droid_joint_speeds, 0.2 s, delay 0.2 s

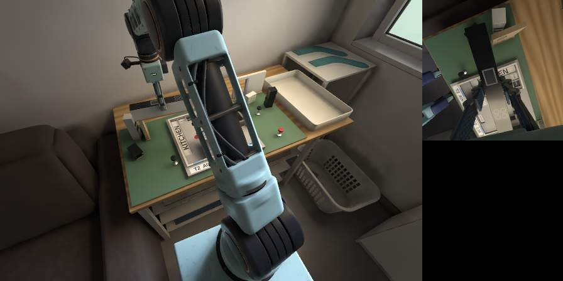R joints -10 38 -2 75 1 67 -79, 608 85 250, 0 -1 -100, 100 -5 0, 38. Torso joints 380. Base. Camera -9 107 730, 58 -22 -78, -36 -93 0

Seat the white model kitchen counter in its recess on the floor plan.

[-0.13, 0.02, -0.38, 0.21, 0.30, -0.18, 1.66, 1.00, 0.000, 0.000, 0.000, 0.00]
